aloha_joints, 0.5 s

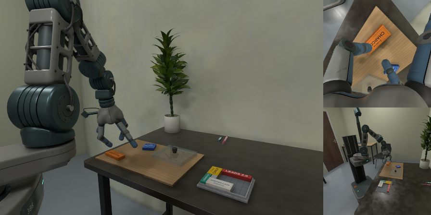R joints -22 -37 7 134 4 28 29, 398 337 85, 15 15 -98, 86 47 20, 39, tips 0 -29 158, 124 0 138, 0 29 157, -124 0 138. Torso joints 522. Camera 313 -456 355, 35 92 -17, 93 -36 -2
[-0.383, -0.652, 0.124, 2.331, 0.061, 0.481, 0.498, 0.24, 0.000, -0.029, 0.158, 0.124, 0.000, 0.138, 0.000, 0.029, 0.157, -0.124, 0.000, 0.138, 0.522]

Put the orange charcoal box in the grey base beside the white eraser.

[-0.412, -0.608, 0.240, 2.215, 0.025, 0.594, 0.498, 0.24, 0.000, -0.029, 0.157, 0.123, 0.000, 0.138, 0.000, 0.029, 0.158, -0.124, 0.000, 0.139, 0.522]
